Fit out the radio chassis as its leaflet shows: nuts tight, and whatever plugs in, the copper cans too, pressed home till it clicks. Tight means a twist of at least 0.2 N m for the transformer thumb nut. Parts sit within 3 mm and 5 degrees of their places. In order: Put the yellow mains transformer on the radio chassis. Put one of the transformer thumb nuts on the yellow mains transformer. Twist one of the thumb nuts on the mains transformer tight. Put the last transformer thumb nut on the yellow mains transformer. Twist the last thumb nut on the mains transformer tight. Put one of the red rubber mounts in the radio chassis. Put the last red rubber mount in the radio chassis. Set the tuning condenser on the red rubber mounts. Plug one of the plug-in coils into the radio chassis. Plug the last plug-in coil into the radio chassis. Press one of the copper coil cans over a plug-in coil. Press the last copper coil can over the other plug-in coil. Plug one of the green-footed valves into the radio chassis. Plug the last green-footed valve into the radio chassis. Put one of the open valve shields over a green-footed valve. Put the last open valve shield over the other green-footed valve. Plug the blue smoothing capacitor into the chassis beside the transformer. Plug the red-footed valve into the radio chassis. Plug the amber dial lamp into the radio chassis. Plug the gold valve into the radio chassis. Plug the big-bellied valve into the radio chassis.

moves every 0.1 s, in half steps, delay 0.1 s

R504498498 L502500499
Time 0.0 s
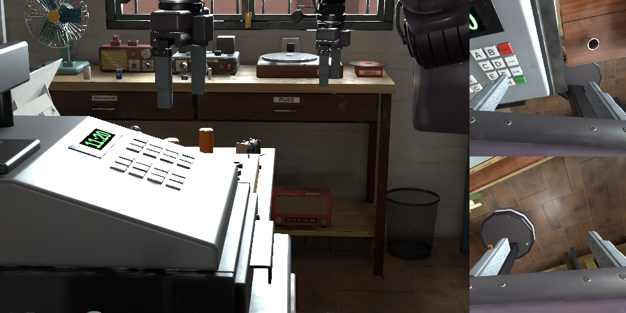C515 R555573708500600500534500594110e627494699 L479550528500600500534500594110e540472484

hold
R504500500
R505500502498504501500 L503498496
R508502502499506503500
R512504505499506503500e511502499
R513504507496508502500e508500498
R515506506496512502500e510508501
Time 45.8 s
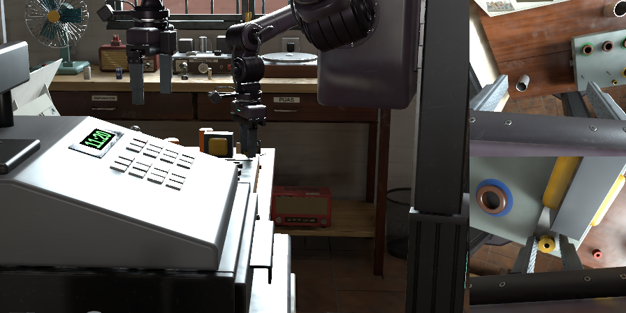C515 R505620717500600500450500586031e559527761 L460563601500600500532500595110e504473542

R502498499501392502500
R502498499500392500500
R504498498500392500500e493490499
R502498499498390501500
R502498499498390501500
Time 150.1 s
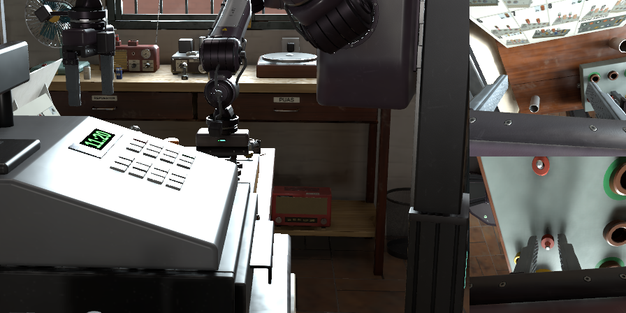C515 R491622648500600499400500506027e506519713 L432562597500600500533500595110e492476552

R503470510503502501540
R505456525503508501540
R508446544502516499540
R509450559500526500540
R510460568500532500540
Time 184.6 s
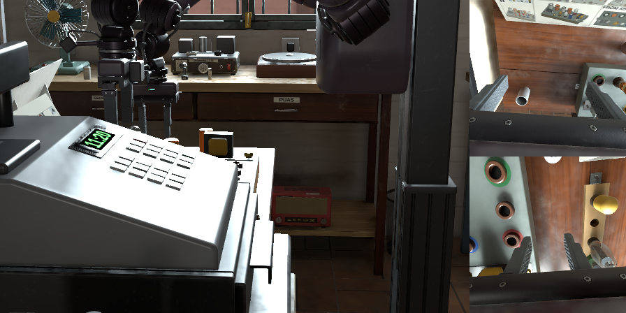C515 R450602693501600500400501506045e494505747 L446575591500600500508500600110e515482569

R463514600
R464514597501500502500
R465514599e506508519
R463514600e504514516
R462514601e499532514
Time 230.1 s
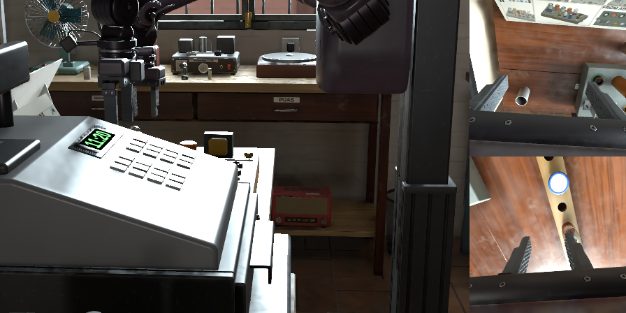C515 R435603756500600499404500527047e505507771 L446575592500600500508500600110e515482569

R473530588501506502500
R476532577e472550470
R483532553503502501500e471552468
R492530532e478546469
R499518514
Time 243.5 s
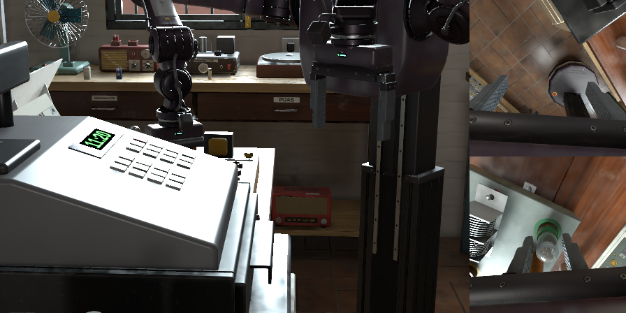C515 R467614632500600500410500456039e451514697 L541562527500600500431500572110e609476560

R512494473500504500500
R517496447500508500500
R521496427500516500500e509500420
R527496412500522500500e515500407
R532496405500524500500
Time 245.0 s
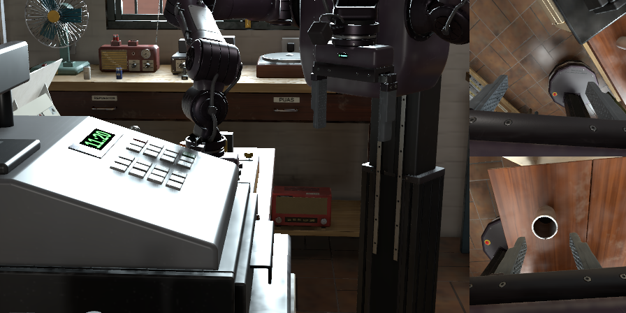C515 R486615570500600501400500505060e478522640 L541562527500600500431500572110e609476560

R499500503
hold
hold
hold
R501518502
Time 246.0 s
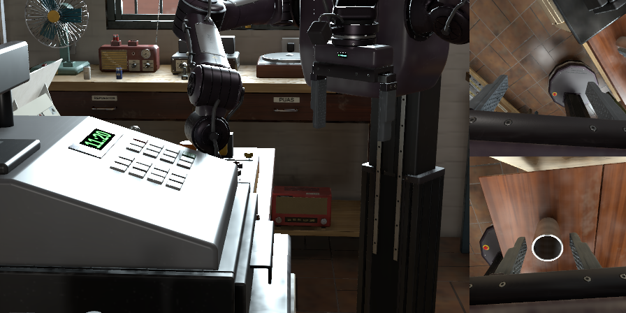C515 R487626568500600500400500506060e481529637 L541562527500600500431500572110e609476560

R502510504
R502502504
hold
R499498503500502500467
hold
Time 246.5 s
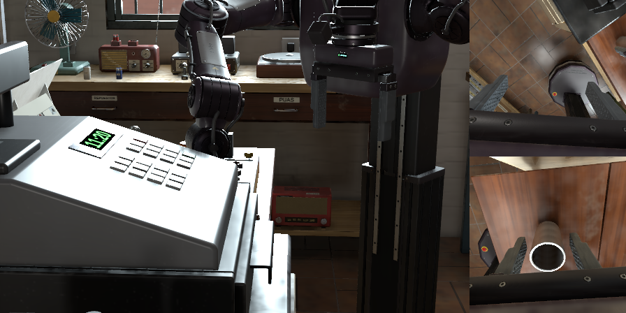C515 R487630568500600500400500506060e482531637 L541562527500600500431500572110e609476560

R500498504
hold
hold
hold
R500496504
R500480504
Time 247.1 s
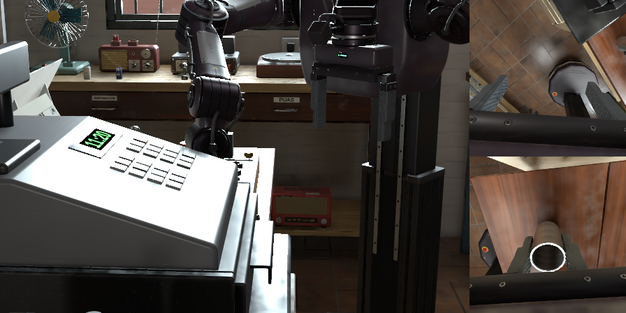C515 R487630568500600500400500506039e482531637 L541562527500600500431500572110e609476560

R500462504
R500444509e491464505
R497430515
R494418526e473444522
R490414540e468434533
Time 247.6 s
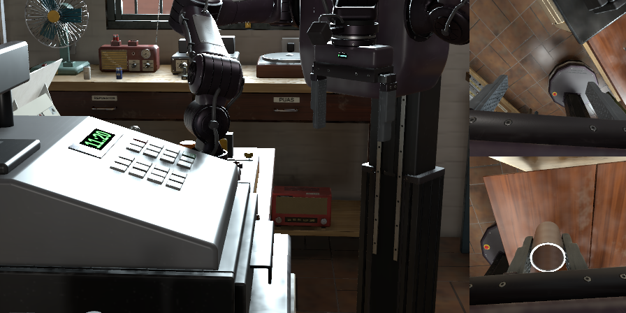C515 R486618569499600500400499506039e478524639 L541562527500600500431500572110e609476560

R484420554e467428543
R482430567e464436554
R479440578e464442563
R475452584e466446571
R474464590e464464577
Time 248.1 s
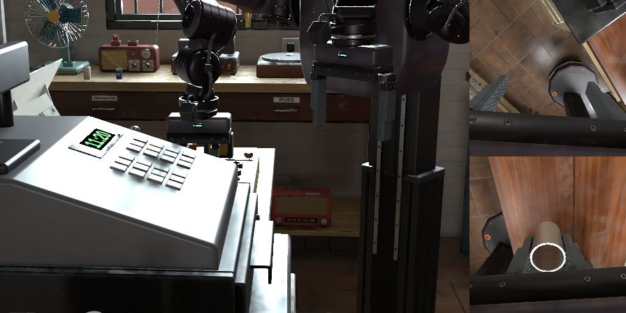C515 R482598584499600500400499507039e467505654 L541562527500600500431500572110e609476560

R475472591e463480582
R474478594e468486584
R472480595e473488588
R472480595e478494589
R475482591e483498589
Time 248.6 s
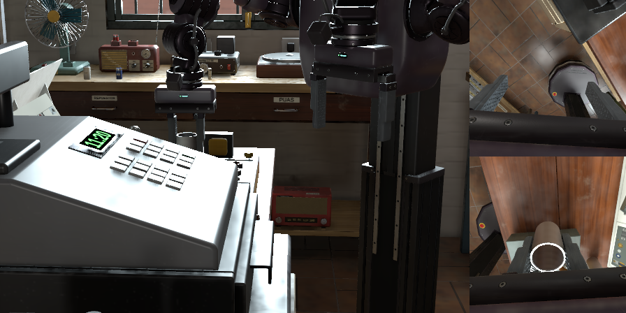C515 R474590609500600500400500507039e458498679 L541562527500600500431500572110e609476560

R477486583e491494580
R480492572e502484565
R486502553e503490546
R491508534500500500500e499504528
R496506518e500504512
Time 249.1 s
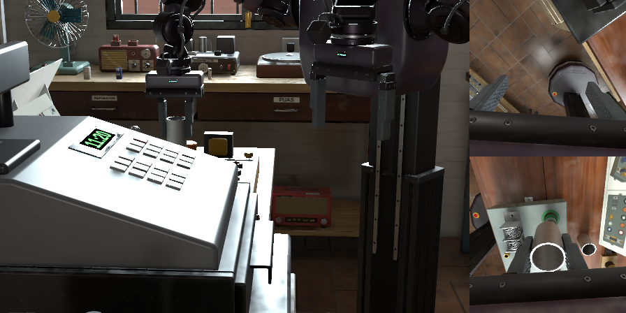C515 R468587630500600500400500507039e456496700 L541562528500600500431500572110e609476560

hold
hold
hold
R501510502
R500524500
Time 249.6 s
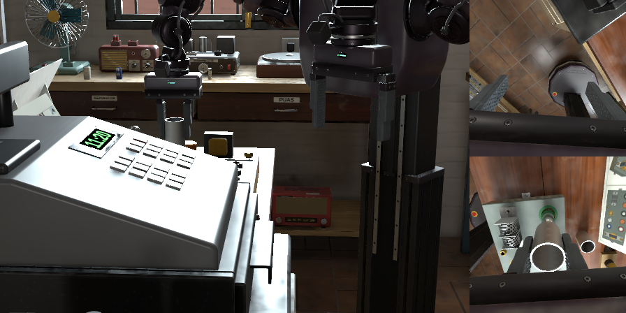C515 R467588632500600500400500507039e456496702 L541562527500600500431500572110e609476560

R500536500
R501542502
R501546502
R501548502
R501546502
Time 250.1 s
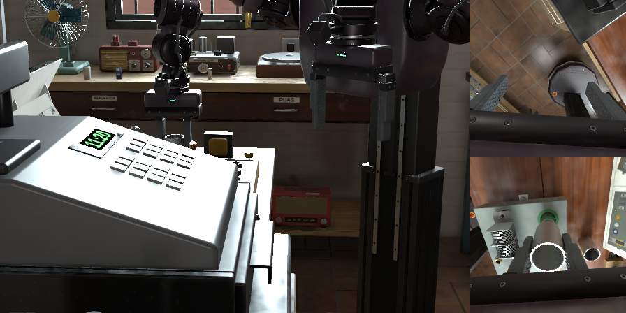C515 R467599632500600500400500506039e454501699 L541562527500600500431500572110e609476560

R502542504
R502534504
R501526502
R501514502
hold
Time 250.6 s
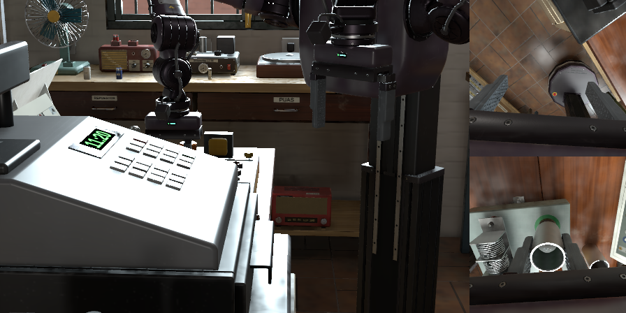C515 R467610632500600500400500506039e453506696 L541562527500600500431500572110e609476560

hold
hold
R501500502
R501506502
R501510502
R501510502
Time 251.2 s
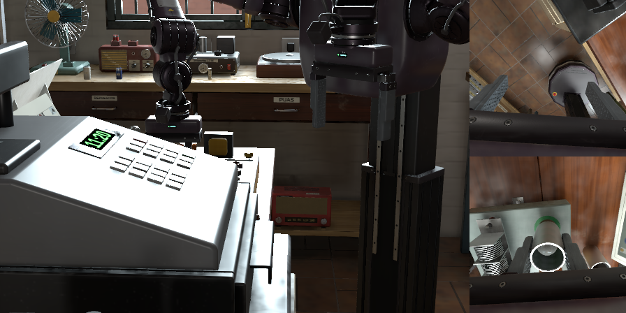C515 R467611632500600500400500506039e452507696 L541562527500600500431500572110e609476560

R501508502
R501508502
R501512502
R501512502
R501506502
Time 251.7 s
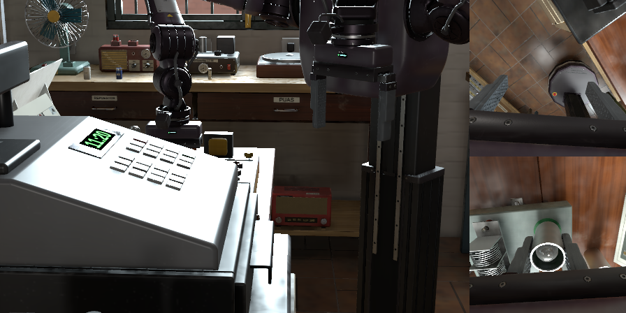C515 R467614632500600500400500506039e452508695 L541562527500600500431500572110e609476560

hold
hold
R502500504500500500514
hold
hold
hold
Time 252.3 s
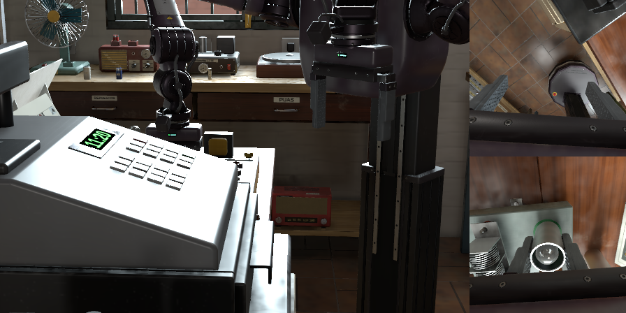C515 R467615632500600500400500506041e452509695 L541562527500600500431500572110e609476560

R501500502
hold
R501486502
R501462502
R502438499
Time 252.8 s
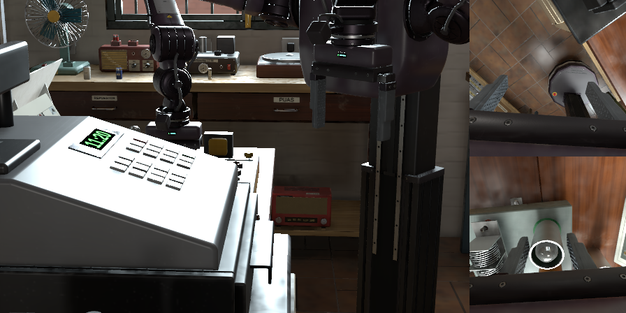C515 R467613632500600500400500506053e452508695 L541562527500600500431500572110e609476560

R503422501
R501420502e509466513
R501428502e510466510
R501448502
R501478502
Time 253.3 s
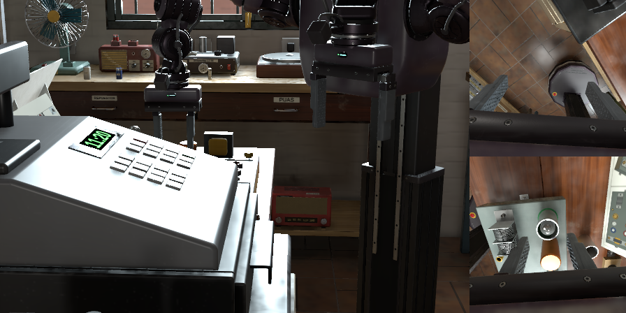C515 R467593632500600500400500506053e454500701 L541562528500600500431500572110e609476560

R501496502
hold
hold
B499499496
B497497486
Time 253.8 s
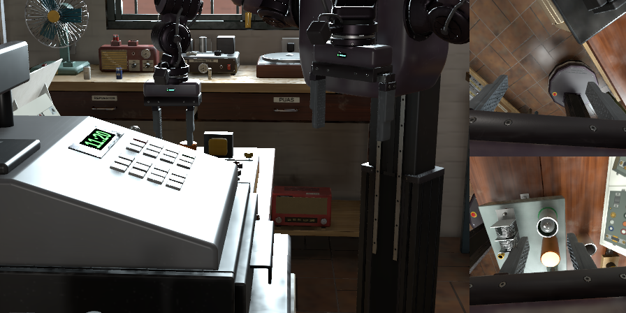C515 R467592632500600500400500507053e455499701 L541562527500600500431500572110e609476560

B493495471
B489492457
B486490446
B484489437
B482488432
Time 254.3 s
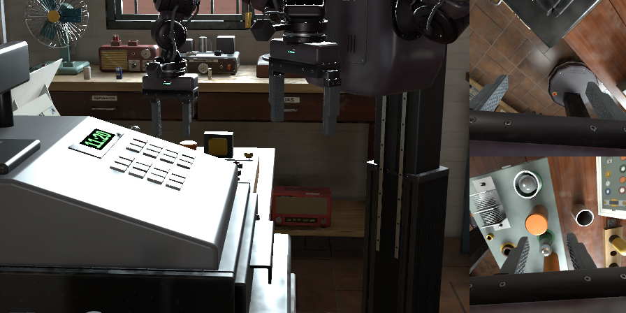C515 R463592656500600500402500522053e461499723 L521562541500600500442500582110e596476563

B482488430
B483488432
B484489437
B486490446
B490493458
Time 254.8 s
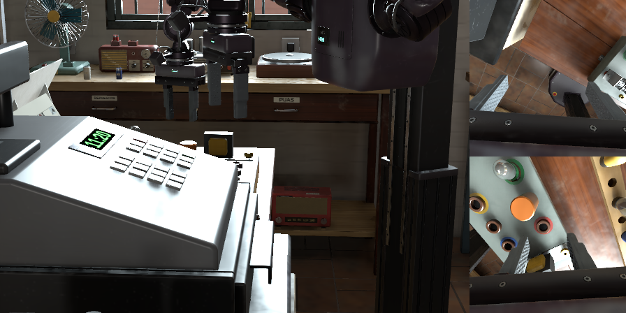C515 R466592697500600500411500546053e481499762 L493562572500600500465500594110e570476573

R503498496 B493495471
B497498486
hold
hold
hold
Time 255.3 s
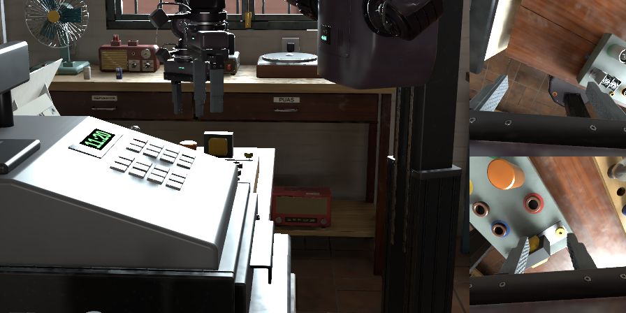C515 R469592708500600500415500552053e491499775 L486562581500600500472500596110e561476578

hold
hold
hold
hold
hold
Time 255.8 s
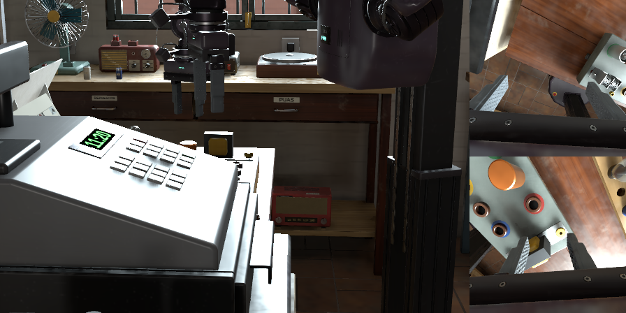C515 R469592708500600500415500552053e491499775 L486562581500600500472500596110e561476578

hold
R493504483500498500507
R483508464
R474512444500494500500
R467516431500492500500
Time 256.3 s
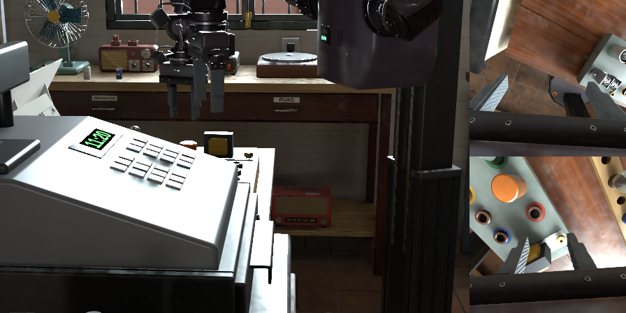C515 R466593702500600500414500551055e488499770 L486562581500600500472500596110e561476578

R461520421500490500500
R457522414498488501500
R456522412499488503500e478510398
R456522415499490503500
R457526417498488501500
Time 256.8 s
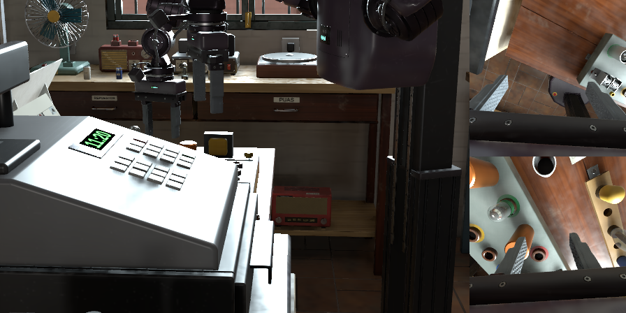C515 R454600678500600500409500542060e480501746 L486562580500600500472500596110e561476578

R459534420498488501500
R464544431500490500500
R470550446501492502500
R482550467499494503500
R493542488
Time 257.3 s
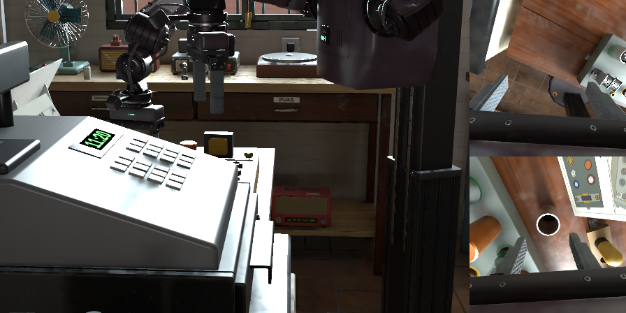C515 R444611658500600501406500533060e480511719 L486562580500600500472500596110e561476578

R498524501
R500506504
hold
hold
hold
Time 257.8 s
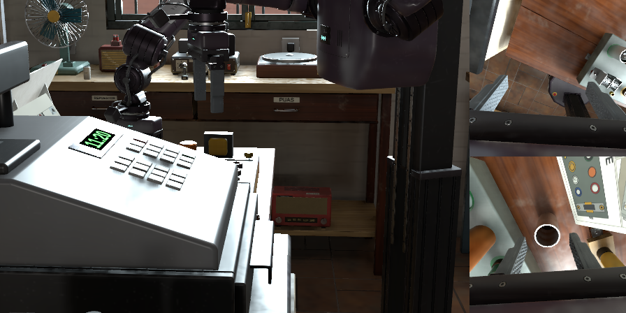C515 R443616657500600500405500532060e480516716 L486562580500600500472500596110e562476578

hold
R503498505
hold
hold
R502498504
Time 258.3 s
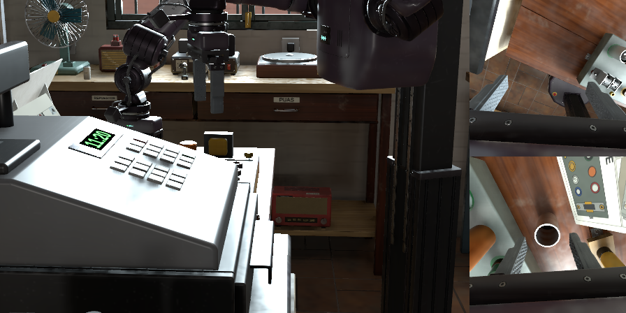C515 R443616658500600500405500532060e480515717 L486562580500600500472500596110e562476578

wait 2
R502518504
R502540504
R502550504
R502548504
R504538503
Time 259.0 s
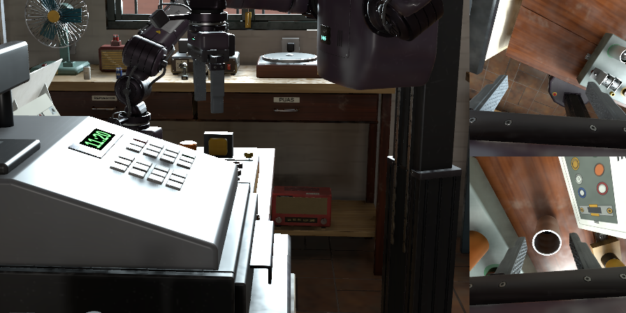C515 R443623658500600500405500532060e480520715 L486562580500600500472500596110e561476578

R505526504
R502512504
R502502504
hold
R502498504500500500467
hold
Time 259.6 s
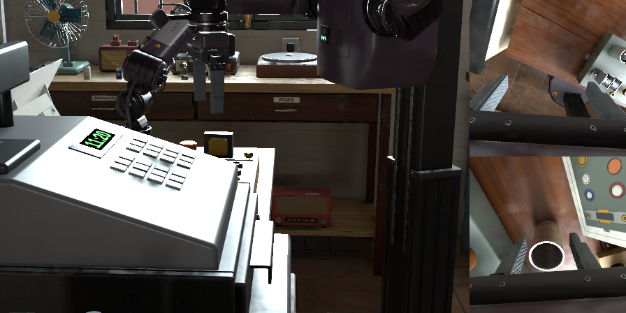C515 R443629658500600500405500532060e481525714 L486562580500600500472500596110e562476578

hold
hold
hold
hold
hold
hold
